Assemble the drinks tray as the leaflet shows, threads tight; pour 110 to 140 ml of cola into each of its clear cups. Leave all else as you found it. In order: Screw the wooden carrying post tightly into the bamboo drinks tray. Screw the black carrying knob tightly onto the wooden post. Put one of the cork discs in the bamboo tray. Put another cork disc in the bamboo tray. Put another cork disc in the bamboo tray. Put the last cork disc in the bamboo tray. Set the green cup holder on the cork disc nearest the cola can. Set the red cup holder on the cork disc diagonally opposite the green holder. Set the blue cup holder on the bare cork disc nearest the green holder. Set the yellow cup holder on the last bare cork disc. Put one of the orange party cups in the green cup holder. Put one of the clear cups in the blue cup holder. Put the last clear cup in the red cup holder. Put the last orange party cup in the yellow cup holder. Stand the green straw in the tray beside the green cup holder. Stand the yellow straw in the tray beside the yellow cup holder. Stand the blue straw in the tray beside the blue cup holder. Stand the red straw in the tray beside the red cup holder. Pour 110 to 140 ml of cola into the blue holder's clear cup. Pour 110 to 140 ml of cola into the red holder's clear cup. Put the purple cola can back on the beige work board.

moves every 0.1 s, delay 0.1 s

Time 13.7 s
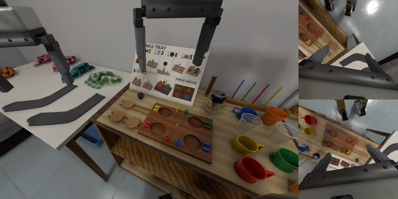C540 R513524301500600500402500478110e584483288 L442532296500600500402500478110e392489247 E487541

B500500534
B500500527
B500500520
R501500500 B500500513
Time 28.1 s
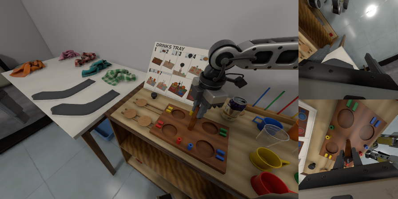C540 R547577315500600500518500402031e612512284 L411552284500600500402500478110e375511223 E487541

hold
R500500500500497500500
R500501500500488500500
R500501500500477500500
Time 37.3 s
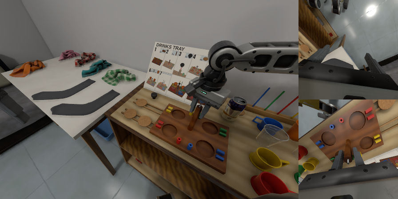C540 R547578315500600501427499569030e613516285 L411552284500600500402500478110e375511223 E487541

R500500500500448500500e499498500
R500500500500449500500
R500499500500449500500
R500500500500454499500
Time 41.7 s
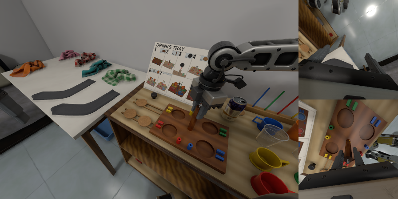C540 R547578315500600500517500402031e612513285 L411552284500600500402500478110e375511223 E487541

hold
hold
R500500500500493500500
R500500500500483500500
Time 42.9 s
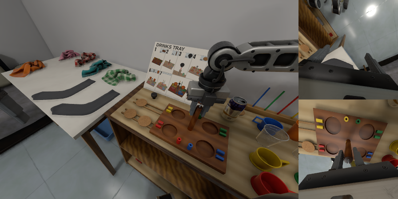C540 R547578315500600500600500493030e612514285 L411552284500600500402500478110e375511223 E487541

R500500500500448500500
R500500500500448500500
R500500500500449500500e501501500
R500500500500449500500
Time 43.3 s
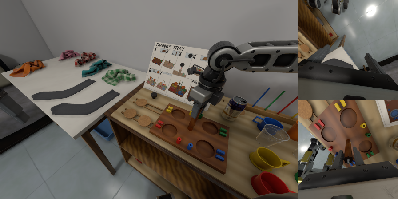C540 R547578315500600500575500566030e612515285 L411552284500600500402500478110e375511223 E487541

R500500500500448500500
R500500500500448500500
R500500500500448501500e500500499
R500500500500448500500
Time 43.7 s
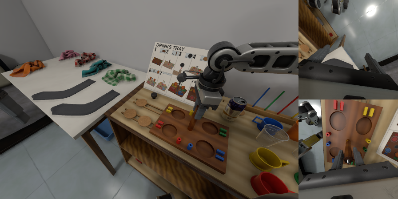C540 R547578315500600500507500600030e612516285 L411552284500600500402500478110e375511223 E487541

R500500500500448500500
R500500500500448500500
R500500500500449500500e500500500
R500500500500448500500
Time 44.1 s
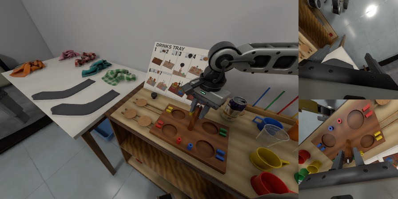C540 R547578315500600500434500575030e613517285 L411552284500600500402500478110e375511223 E487541

R500500500500448500500
R500500500500448500500
R500500500500449500500e499498500
R500500500500450500500
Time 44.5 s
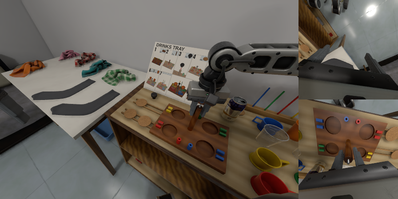C540 R547578315500600500400500507030e613518285 L411552284500600500402500478110e375511223 E487541

R500500500500459500500
R500500500500472500470
R500500500500485500500
R500500500500494500500
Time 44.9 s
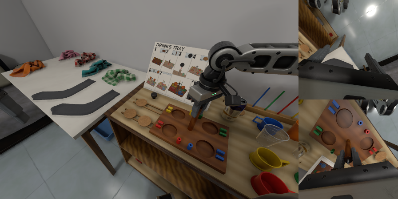C540 R547578315499600500411500455021e613518285 L411552284500600500402500478110e375511223 E487541

hold
hold
hold
R500500500500510500500
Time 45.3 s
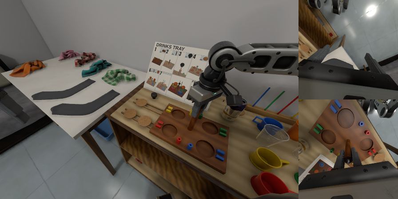C540 R547578315499600500412500452021e613518285 L411552284500600500402500478110e375511223 E487541

R500500500500521500500
R500500500500534500500
R500500500500545500500e499496500
R500500500500550500500
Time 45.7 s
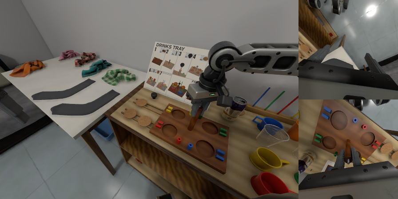C540 R547578315500600500401500490021e613518285 L411552284500600500402500478110e375511223 E487541

R500500500500552500500
R500500500500552500500
R500500500500552500500e499497500
R500500500500552500500
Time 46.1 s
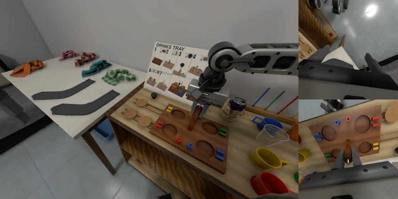C540 R547578315500600500422500563021e613517285 L411552284500600500402500478110e375511223 E487541

R500500500500553500500
R500500500500553500500e499497500
R500500500500552500500
R500500500500552500500
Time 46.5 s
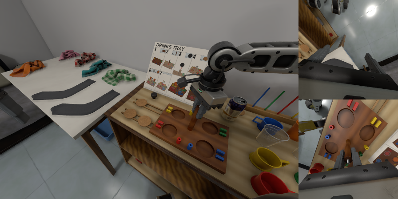C540 R547578315500600500490500600021e612516285 L411552284500600500402500478110e375511223 E487541

R500500500500552500500
R500500500500552500500e501497499
R500500500500552500500
R500500500500552500500
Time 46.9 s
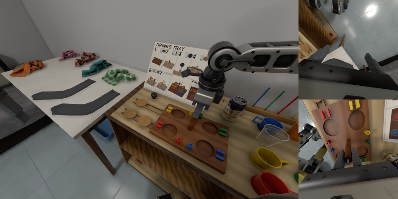C540 R547578315500600500564500577021e612515285 L411552284500600500402500478110e375511223 E487541

R500500500500553500500e501498499
R500500500500553500500
R500500500500552500500e500496499
R500500500500552500500
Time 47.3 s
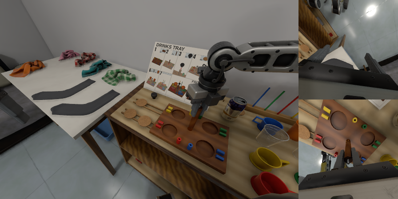C540 R547578315500600500600500508021e612515285 L411552284500600500402500478110e375511223 E487541

R500500500500551500500
R500500500500544500500
R500500500500537500500e498496500
R500500500500530500500
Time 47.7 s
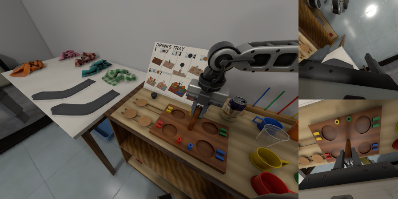C540 R547578315500600500581500442021e612514285 L411552284500600500402500478110e375511223 E487541

R500500500500525500500
R500500500500523500500
R500500500500523500500
R500500500500519500500
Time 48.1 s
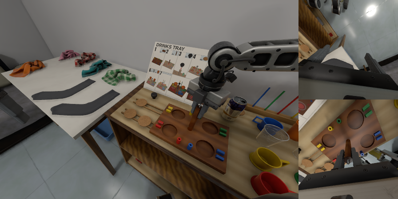C540 R547578315500600500554500416021e612513285 L411552284500600500402500478110e375511223 E487541

R500500500500514500500
R500500500500508500500
hold
hold
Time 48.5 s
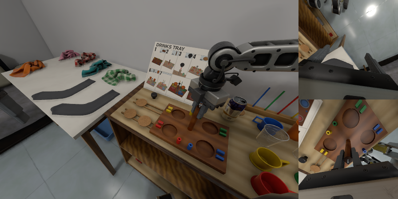C540 R547578315500600500539500408021e612513285 L411552284500600500402500478110e375511223 E487541

R500500500500501500519
hold
hold
hold
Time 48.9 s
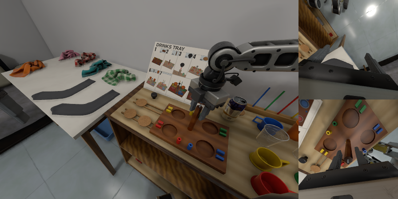C540 R547578315500600500539500408040e612513285 L411552284500600500402500478110e375511223 E487541

hold
hold
R500493500
R500485500
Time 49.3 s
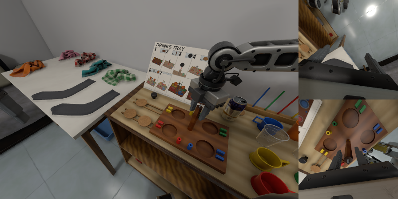C540 R547578315500600500538500408040e612513285 L411552284500600500402500478110e375511223 E487541

R500474500
R500466500500500500514e497486496
R499466502500497500500
R496471506500493499500
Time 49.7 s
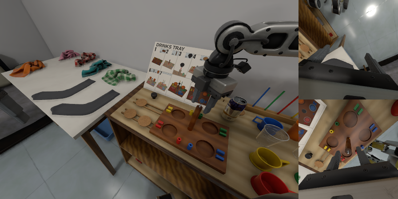C540 R547566315500600500539500408054e612510283 L411552284500600500402500478110e375511223 E487541

R491483515500488499500
R485495523500484500500
R479506531499477500500
R475512538500470500500
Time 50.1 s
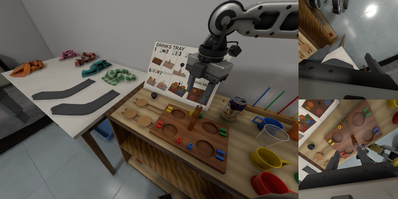C540 R542560322500600500557500418054e607505287 L411552284500600500402500478110e375511223 E487541

R474515540500466500500
R475515539501464501500
R475515538501463501500e467505523
R476514537501463500500
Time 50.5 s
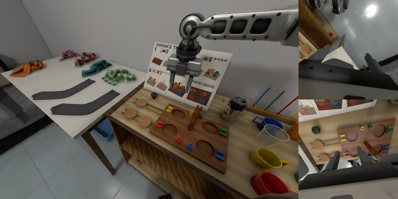C540 R531566339500600499590499457054e593506299 L411552284500600500402500478110e375511223 E487541

R476514537501463500500
R477514537501463500500
R476515538501463500500
R475516539501463501500
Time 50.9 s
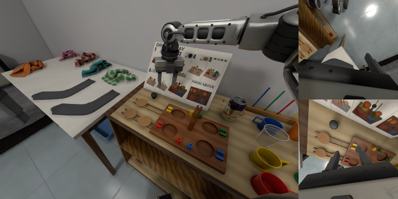C540 R521572356501600499599499512054e577510308 L411552284500600500402500478110e375511223 E487541

R476523538501464501500
R478530535501466500500
R485535525501472500500
R491535515501479500500
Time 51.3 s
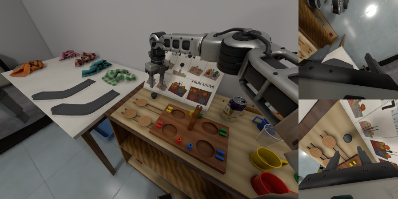C540 R510583371500600499580500560054e557521314 L411552284500600500402500478110e375511223 E487541

R497527508501487500500
R499518503501493500500
R500509501501497500500
hold
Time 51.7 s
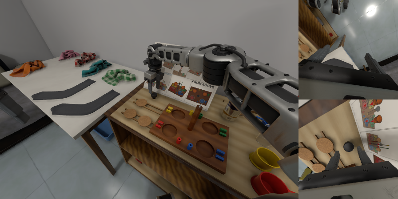C540 R509594373500600500568500574054e549529314 L411552284500600500402500478110e375511223 E487541

hold
R500500500500500500500
hold
hold
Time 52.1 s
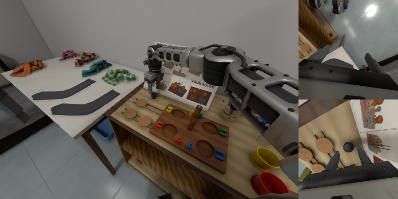C540 R509594374500600500567500574054e549529314 L411552284500600500402500478110e375511223 E487541

R500504501
R501509501
R501515500
R501519500
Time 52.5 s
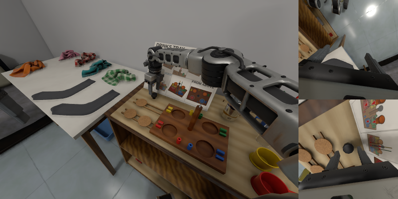C540 R509597374500600500567500574054e549530314 L411552284500600500402500478110e375511223 E487541

R500516501
R499511500
R499505500
hold
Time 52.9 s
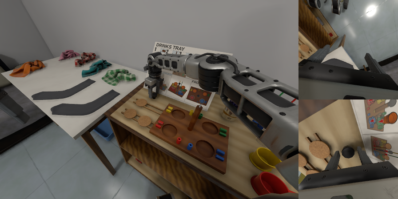C540 R509603374500600500568500574054e547534314 L411552284500600500402500478110e375511223 E487541

hold
R500500500500500500460
R500500500500500500460
R500500500500500500460
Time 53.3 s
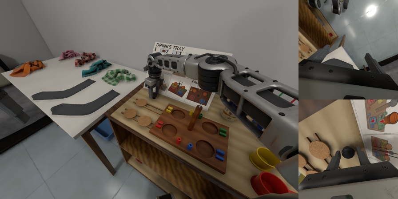C540 R509603374500600500567500574039e547535314 L411552284500600500402500478110e375511223 E487541

R501500500500500500490
R500500500500500500490
R500500500500500500490
hold
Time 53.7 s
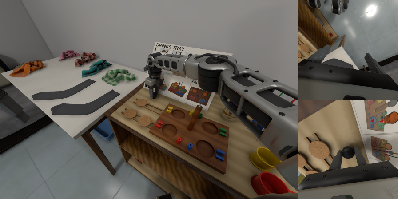C540 R509603374500600500567500574038e547535314 L411552284500600500402500478110e375511223 E487541

hold
hold
hold
R500493500500499500500
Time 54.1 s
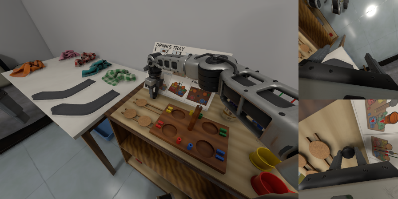C540 R509603374500600500567500574038e547535314 L411552284500600500402500478110e375511223 E487541

R500485500500498500500
R500473500500493500500
R500463500500488500500
R500454500500482500500
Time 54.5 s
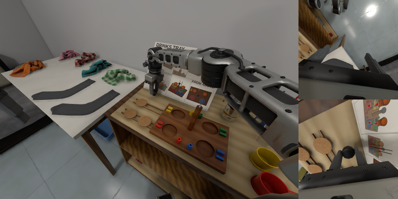C540 R509594374500600500561500579038e549531314 L411552284500600500402500478110e375511223 E487541

R501449499500477500500
R503447495500473500500
R506449490499470500500
R512455481499468500500
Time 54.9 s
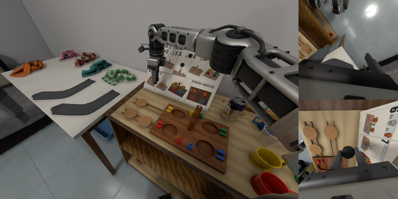C540 R510572373500600501529499596038e551520314 L411552284500600500402500478110e375511223 E487541

R519463471500467500500e543474492
R525475463500466500500e551479489
R528487457499465500500
R529495455499465500500
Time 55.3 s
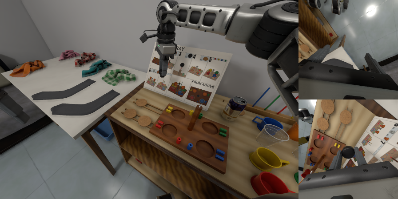C540 R519558359500600501478499598038e568509310 L411552284500600500402500478110e375511223 E487541

R530499454499466500500
R530501454499467500500
R529501454499469499500
R529501454499471499500
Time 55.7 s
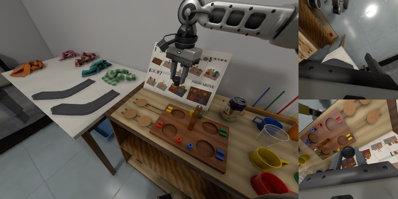C540 R532557339499600501433499574038e591510302 L411552284500600500402500478110e375511223 E487541

R529501455499474500500e536508474
R526501460498479500500e531505474
R522501465499484500500e525507477
R516501475499490500500
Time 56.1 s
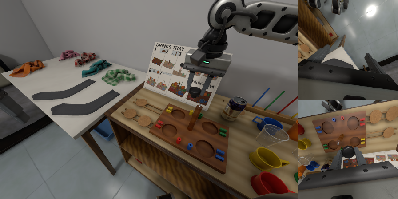C540 R543557321500600501411499545038e606513291 L411552284500600500402500478110e375511223 E487541

R510501484499495500500
R504501493499498499500
R501500498
hold
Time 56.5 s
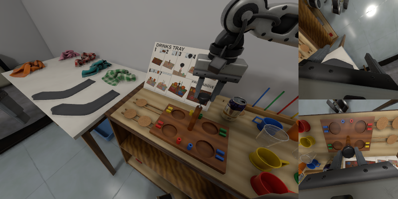C540 R547557315500600500407500538038e612516286 L411552284500600500402500478110e375511223 E487541

hold
hold
hold
hold
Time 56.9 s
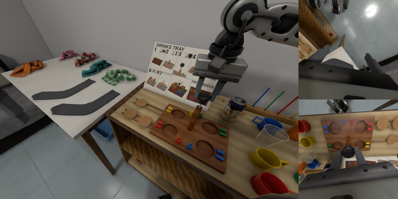C540 R547557315500600500408500538038e612515286 L411552284500600500402500478110e375511223 E487541

R500503500
R501507500501500501500
R501508500
R500507500500500500500
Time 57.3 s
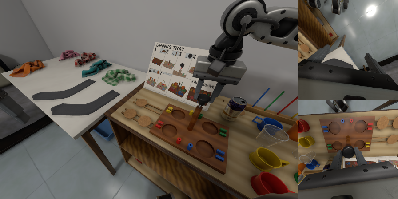C540 R547559315499600501408499538038e612516285 L411552284500600500402500478110e375511223 E487541

R500506500
R500507500
hold
hold
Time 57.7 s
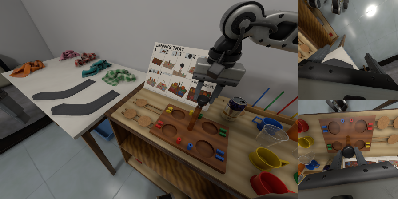C540 R547560315500600501408499538038e613517285 L411552284500600500402500478110e375511224 E487541

R500504500
R500501500
R500500500
hold
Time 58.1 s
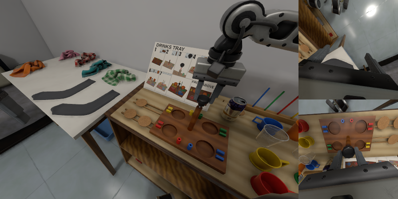C540 R547560315500600501408499538038e612517285 L411552284500600500402500478110e375511223 E487541

R500502500
R500504500
R500505500
R500507500
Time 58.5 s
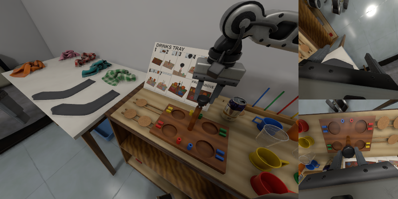C540 R547560315500600501408499538038e613517285 L411552284500600500402500478110e375511223 E487541

hold
hold
R500504500
R500501500
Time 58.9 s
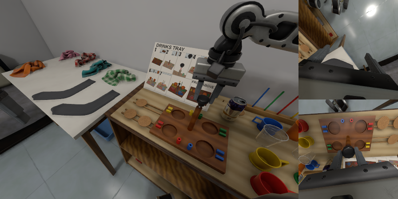C540 R547560315500600501408499538038e613517286 L411552284500600500402500478110e375511223 E487541

R500500500
R499500499
R499502499
R500504500
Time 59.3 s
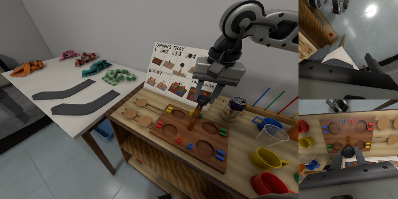C540 R547560315500600501408499538038e612517285 L411552284500600500402500478110e375511223 E487541

R500506500
R500507500
hold
hold
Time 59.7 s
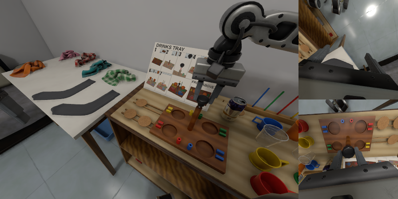C540 R547560315500600501408499538038e612517286 L411552284500600500402500478110e375511224 E487541

R501504500
R501496500
R501494501
R501498502
